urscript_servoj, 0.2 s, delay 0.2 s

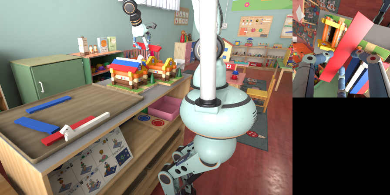R joints -6 3 115 -37 64 -54, 378 -96 1086, -1 -53 -85, 17 83 -53, 51, tips 0 -31 147, 29 18 147, -30 18 147. Torso joints 265. Base. Camera -218 783 1197, 51 -76 -40, -83 -56 1
servoj([-0.1021, 0.0450, 2.0068, -0.6504, 1.1143, -0.9456])
rq_move(164)
set_thumb([0.000, -0.031, 0.147])
set_index([0.029, 0.018, 0.147])
set_middle([-0.030, 0.018, 0.147])
set_torso([0.265])
set_base([0.000, 0.000, 0.0000])

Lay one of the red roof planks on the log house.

servoj([0.0518, 0.1386, 2.0995, -0.8358, 0.9283, -1.0395])
rq_move(191)
set_thumb([0.000, -0.012, 0.139])
set_index([0.022, 0.005, 0.143])
set_middle([-0.022, 0.005, 0.144])
